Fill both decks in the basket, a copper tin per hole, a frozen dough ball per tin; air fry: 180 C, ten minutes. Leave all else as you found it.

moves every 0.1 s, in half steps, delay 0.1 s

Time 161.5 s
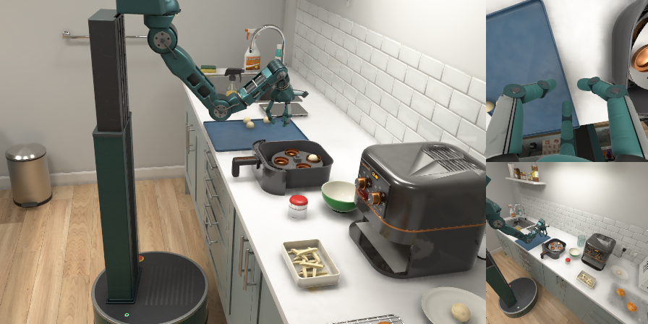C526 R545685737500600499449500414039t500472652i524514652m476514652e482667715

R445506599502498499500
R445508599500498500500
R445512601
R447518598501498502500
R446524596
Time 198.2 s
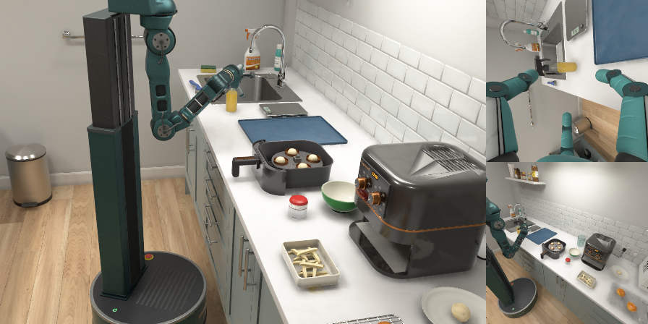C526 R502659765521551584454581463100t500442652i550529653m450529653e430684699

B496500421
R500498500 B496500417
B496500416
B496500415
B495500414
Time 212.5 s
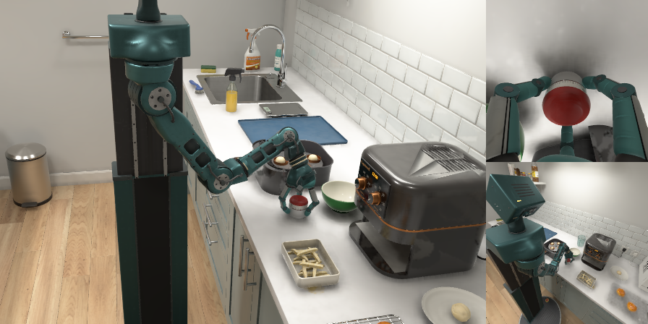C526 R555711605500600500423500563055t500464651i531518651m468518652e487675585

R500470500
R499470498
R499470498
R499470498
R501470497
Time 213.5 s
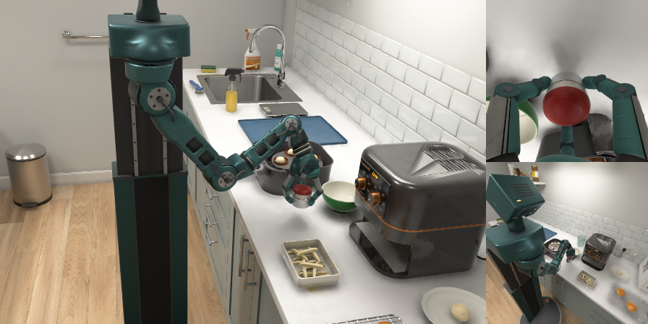C526 R557700597500600500423500564055t500464651i531518651m468518652e491673582

R526498420i477485490m524484489
R524498420i477485490m524484489
R524498422i477485490m524484489
R524500422i477485490m524484489
R524500420i477485490m524484489
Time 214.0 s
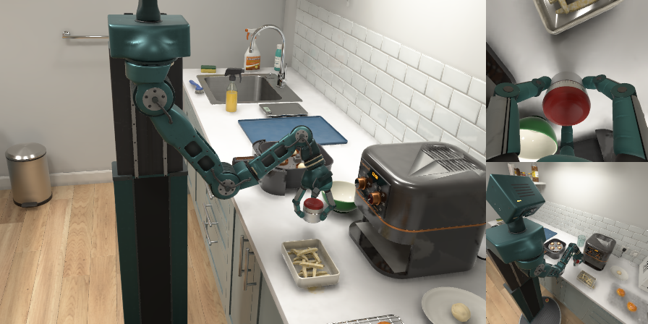C526 R564699575500600500423500563055t500464651i531518651m468518652e494673572

R524498420i477485490m524484489
R524498420i477485490m524484489
R524498420i477485490m524484489
R524498422i477485490m524484489
R524498422i477485490m524484489
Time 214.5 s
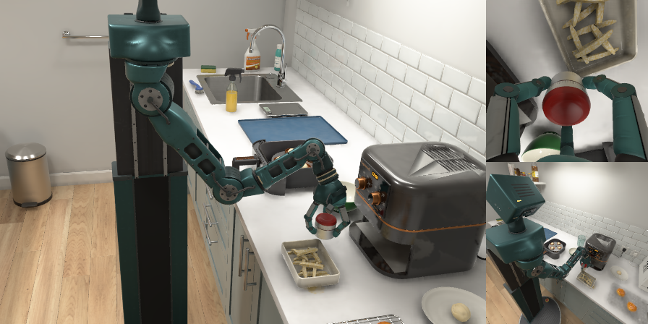C526 R571699554500600500423500563055t500464651i531518651m468518652e498670563

R524498422i477485490m524484489
R524498420i477485490m524483489
R524498420i477485490m524483489
R524498420i477485490m524483489
R524498422i477485490m524483489
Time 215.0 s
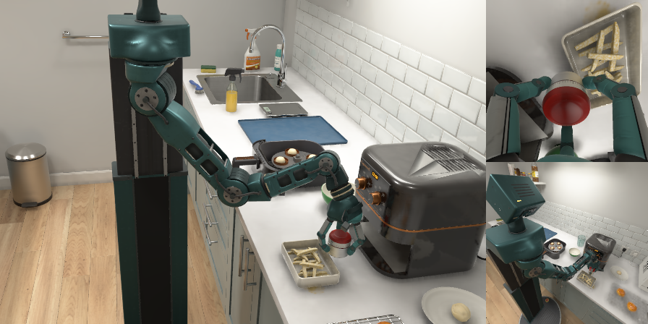C526 R577700535500600500423500563055t500464651i531518651m468518652e502667554

R524498422i477484490m524483489
R524498422i478484490m524483489
R524498420i478484490m524483489
R524498420i478484490m524483489
R523498423i478484490m524483489
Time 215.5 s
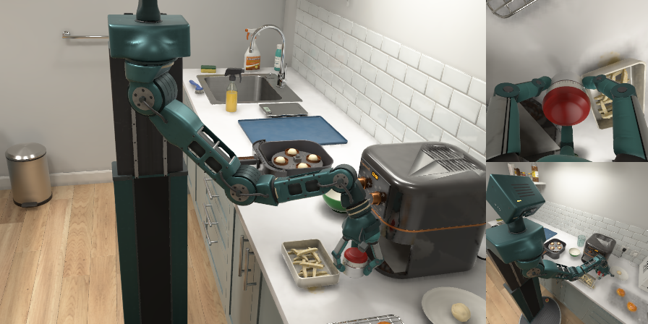C526 R584700512499600500423499563055t500464651i531518651m468518652e510656541

R521500432t500520493i478484490m524483489
R518502446i478484490m524483489
R511508469i478484490m524483489
R504514488i478484490m524483489
R499518498i478484490m524483489
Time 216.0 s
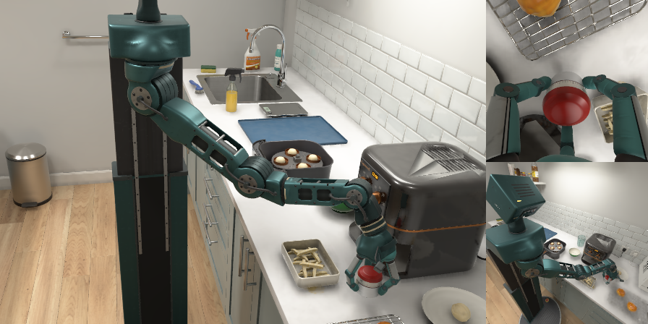C526 R588701498500600501423499563055t500464651i531518651m468518652e514647534

R498518501i478484490m524483489
R500518500i478484490m524483489
R500516500i478484490m524483489
R500516500i478484490m524483489
R498518501i478484490m524482489
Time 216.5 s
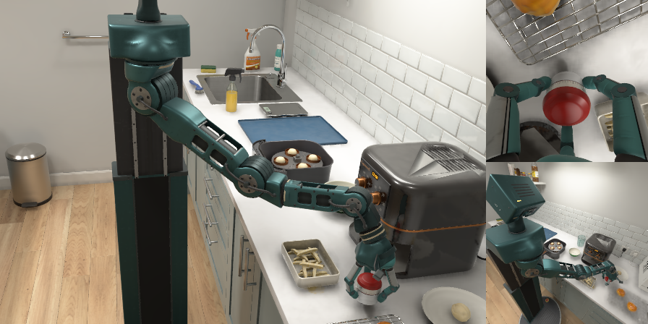C526 R588706498500600500423500563055t500464651i531518651m468518652e513647534

R500516500i478484490m524482489
R500516500i478484490m524482489
R500516500i478484490m523482489
R498514501i478484490m523482489
R500508500i478484490m523482489
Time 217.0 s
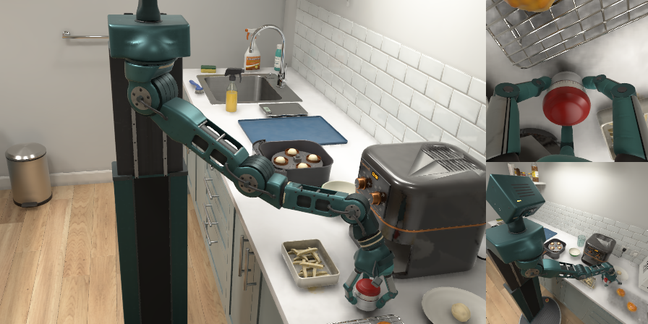C526 R588711498500600500423500563055t500464651i531518651m468518652e514646534

Ri478484490m523482489
Ri478484490m523482489
Ri478483490m523482489
Rt500515496i483487494m518486493
Rt500505499i494496499m506495499
Rt500499500i501500500m499500500
Rt500499500
R498502501t500499500i501501500m499501500
Rt500498500i502501500m498501500
Rt500494500i505503500m495503500
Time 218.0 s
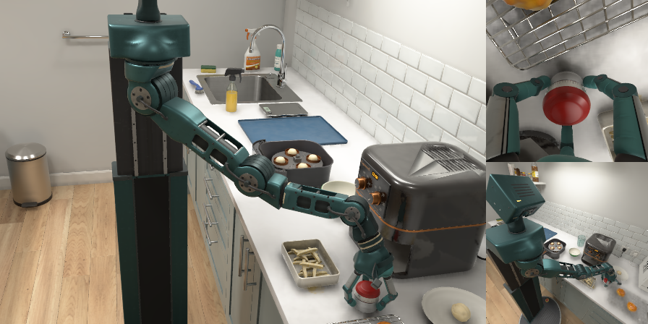C526 R588712498500600500423500563060t500461652i533519652m466519652e514646534

R500500500t500489500i510506500m491505500
Rt500491500
hold
hold
Rt500500501i501500501
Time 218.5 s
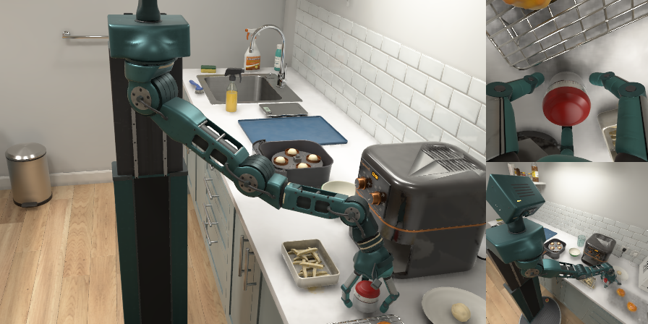C526 R588712498500600500423500563080t500451652i542524652m458524652e514646534

hold
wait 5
R500496500
R500478500
R500460500
R500448500
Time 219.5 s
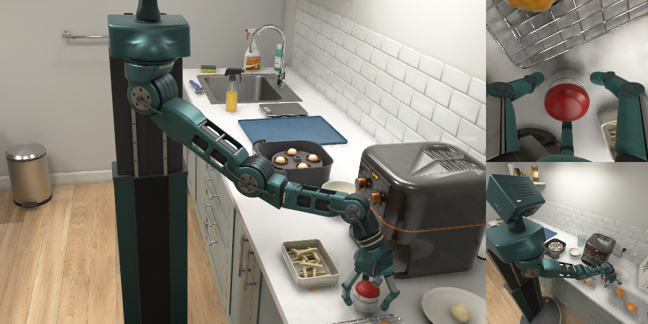C526 R588709498500600500423500563082t500451653i543525653m457525652e514647534

R498446501
R498448501
R500454500
R502470499
hold
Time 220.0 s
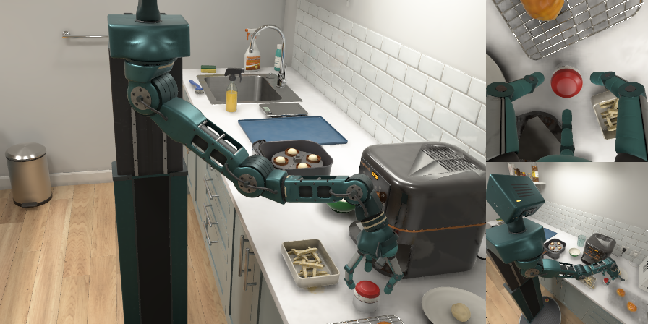C526 R588696498500600500423500563082t500451653i543525653m457525652e514646534

hold
hold
R492494494511518496500t500503500i498499500m502499501
R484488491522536490500t500508500i493496500m507496501
R478484486531552485500t500512500i490494500m510494500
R475486487537560483500t500512500i489494500m511494500
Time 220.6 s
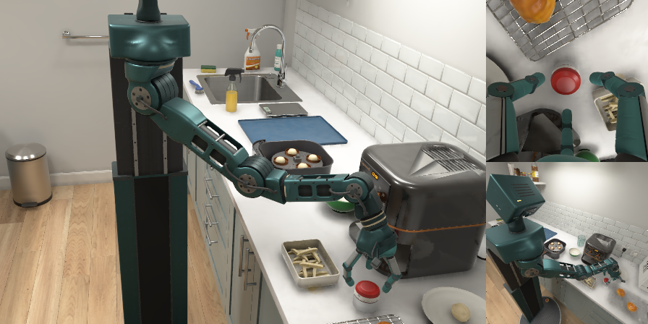C526 R586694497506599510435496576073t500456653i539523653m461523653e512648531

R477484487539566483500t500512500i489494500m511494500
R477484489539566485500t500505499i494497499m506497499
R480486492541566484500t500515495i482490493m518490493
R482490496541566484500t500502500i497498500m503499500
R484494497540568487500t500508498i490494497m509495497
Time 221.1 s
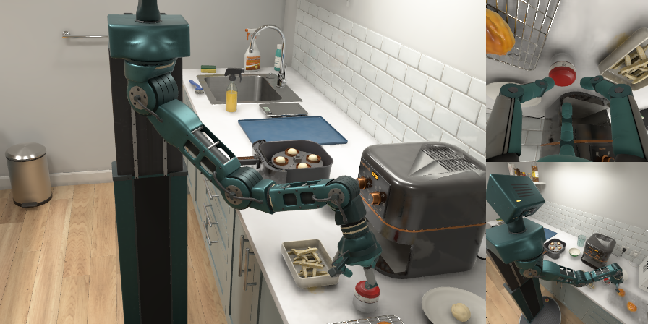C526 R581690495535588533486471595035t500474650i522513650m478513650e504654525

R485498499540568488500t500495502i506503503m494503503
R488500502540568488500
R489502504540566488500
R489504506541566490500
R489508506542568492500
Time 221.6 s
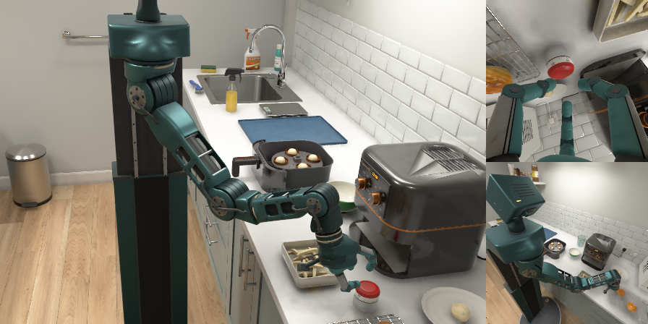C526 R579689495562572532530441575042t500471652i525515652m475515652e498660526

R489508506540568495500
R492510507540568495500
R494510506540566495500
R492510509543566496500
R492510507542568499500
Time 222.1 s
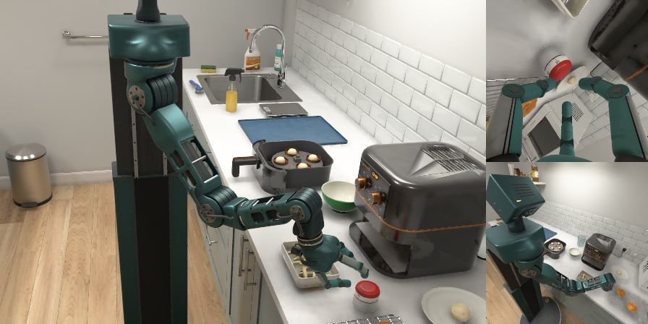C526 R576691496581558508557419513043t500470652i526515652m474515652e490669530

R494510506543568502500
R496510506543566502500
R496510506544566504500
R494510506544566506500
R496510506543566509500
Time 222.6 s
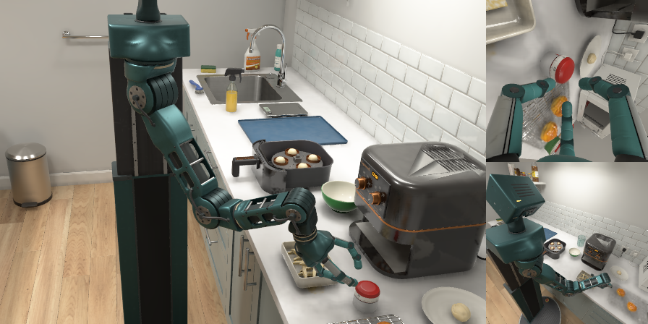C526 R575694497578561484549426454043t500470652i526515652m474515652e488671533

R495510504542566511500
R492508503542566513500
R490510501543566515500
R489512499542566518500
R487510500541566520500
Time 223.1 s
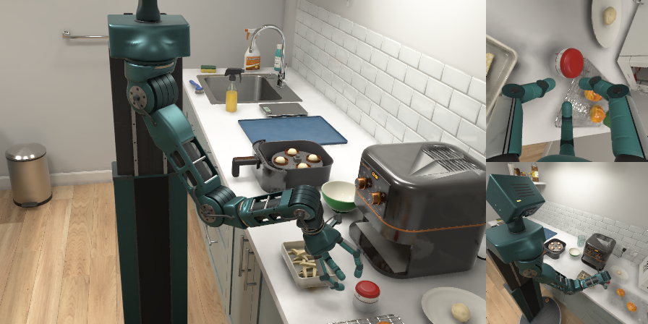C526 R572697498552579469507460409043t500470652i526515652m474515652e492668532

R484508501541566522500
R484506503541564522500
R482504504539564523500
R481502506538564525500
R481500506538562525500
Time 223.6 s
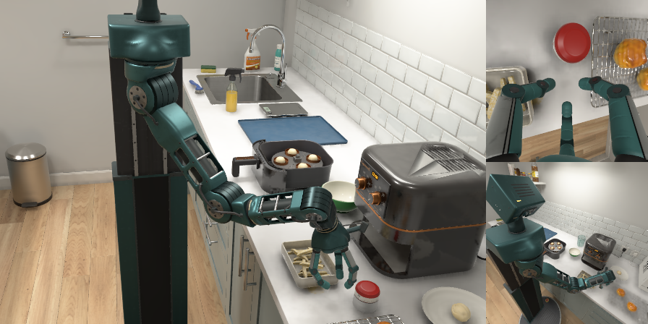C526 R567699499518596481456491411043t500470652i526515652m474515652e497662528

R485500507533552523500
R489500506525540517500
R493500504513522508500
R496500501
hold
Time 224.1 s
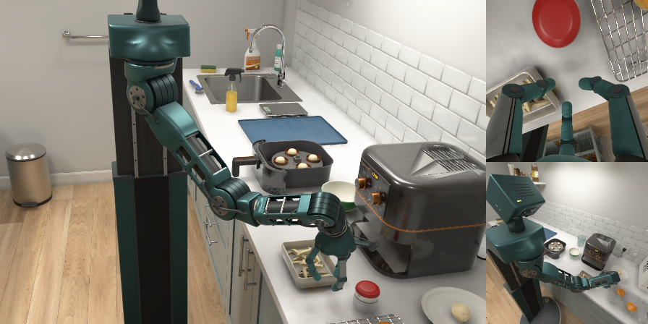C526 R564700501500600500428500431043t500470652i526515652m474515652e499659525

hold
R501526502
R503552503
R502562506
R501556510
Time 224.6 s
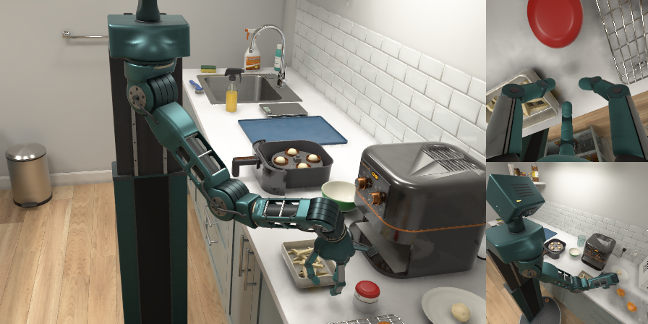C526 R564706502500600500428500431043t500470652i526515652m474515652e498661526

R498538518
R494518525
R494502532
R489500537
R489500548
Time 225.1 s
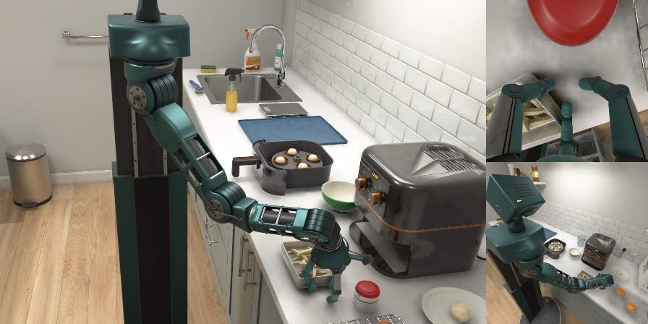C526 R563713508500600500428500430043t500470652i526515652m474515652e495666531

R486500558
R483500563
R484500565t500499500
R484500565t500499501
R483500563
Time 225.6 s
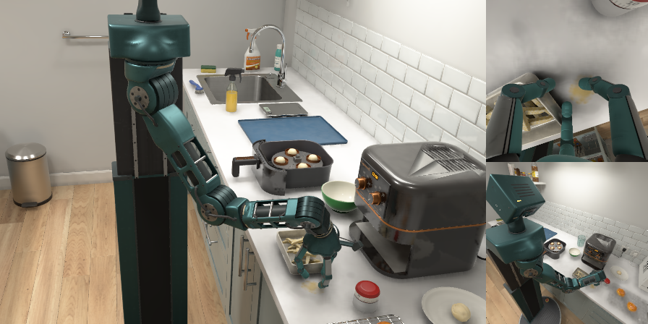C526 R559713523501600500428500430043t500470652i526515652m474515652e489674541

R483502563
R486502564
R486500564
R485500562
R483500563
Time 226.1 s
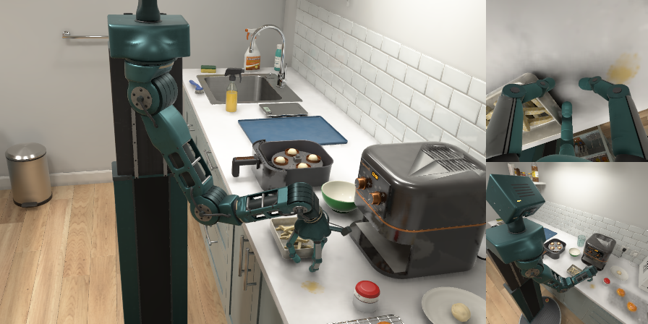C526 R555713540500600500428500430044t500470653i526515652m474515652e483679549

R483500563
R483500563t500500499
R485500562
R486500564
R484500565
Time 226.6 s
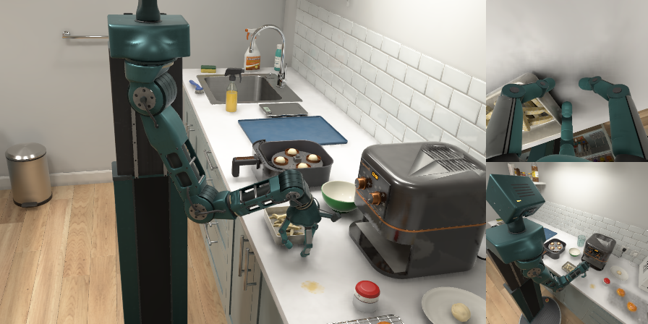C526 R551713557500600500428500431043t500470652i526515652m474515652e478682557

R483500563
R485500562
R485500562
R484500560t500500501
R487500549
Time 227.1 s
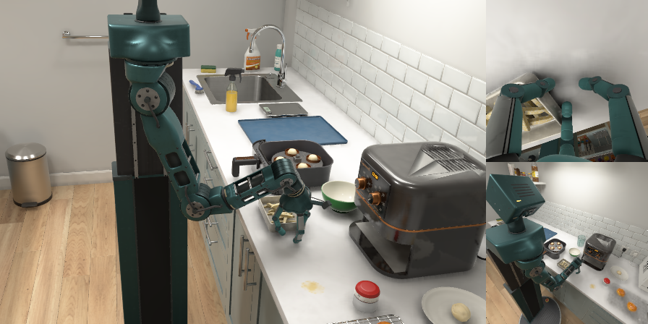C526 R547713573500600500428500430043t500470652i526515652m474515652e474684562

R491500535
R496500518
R501496502t500499500
R502472489
R504448482
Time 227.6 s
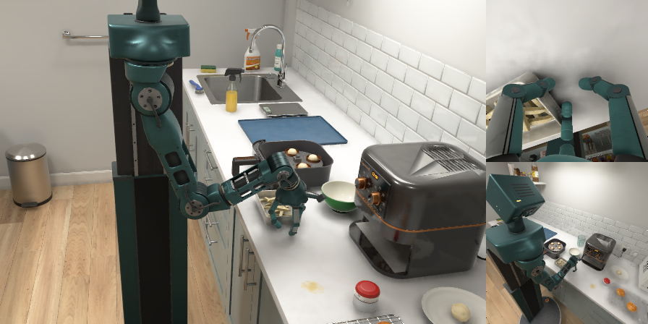C526 R546712579500600500428500430044t500470653i526515652m474515652e474684564

R506436485
R503440491t500501500
R501462496
hold
hold
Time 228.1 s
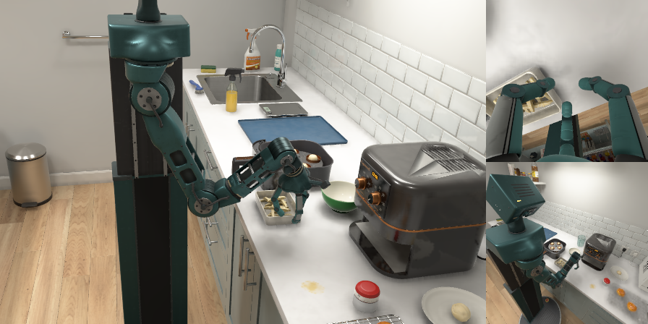C526 R546699576501600500428500430043t500470653i526515652m474515652e480681563

hold
R485492473506504498500
R467484446515506495500
R447476419522510490500
R435468402525514485500
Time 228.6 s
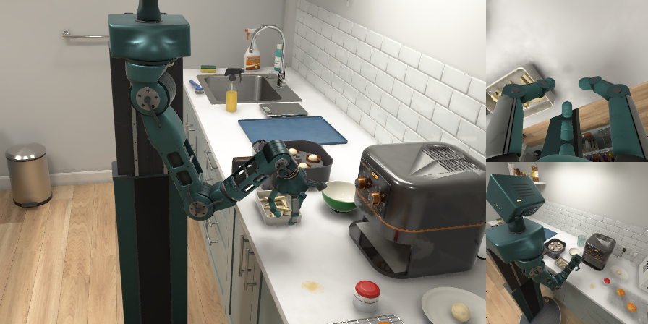C526 R540696567505599509425510434043t500470653i526515652m474515652e475684558

R428462393523518480500
R427460396520520478500
R426460398515524476500
R424462399512528473500
R422464400507530470500
